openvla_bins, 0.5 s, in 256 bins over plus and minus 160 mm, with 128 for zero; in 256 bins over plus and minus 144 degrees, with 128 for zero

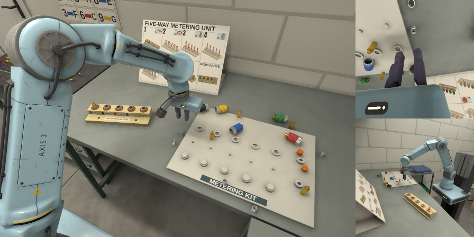R 9 -11 717, 6 70 71, -91 -26 33, 20. Base. Camera 599, -5 -71 -70

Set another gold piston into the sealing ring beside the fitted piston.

202 151 113 127 128 128 71 128 128 128
